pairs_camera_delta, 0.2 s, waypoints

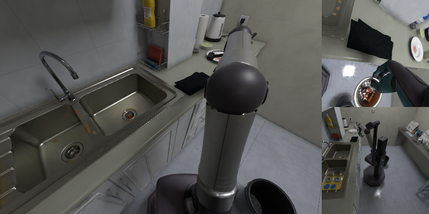R 318 -113 631, 27 88 39, -13 -37 92, 0, tips 15 40 125, 22 52 122, 5 52 122, -10 40 66, -21 39 59. Base. Head 2 48. Camera 1335, 0 -67 -74

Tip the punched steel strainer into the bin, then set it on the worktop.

position x=+73 y=+7 z=+3 rotation rx=+0.2 ry=+4.8 rz=+2.7 thumb thumb_x=+1 thumb_y=+14 thumb_z=-5 index index_x=+0 index_y=-6 index_z=-2 middle middle_x=+0 middle_y=-5 middle_z=-3 ring ring_x=+0 ring_y=+0 ring_z=+0 little little_x=+0 little_y=+0 little_z=+0 | base forward=+0 left=+0 turn_left=+0.0
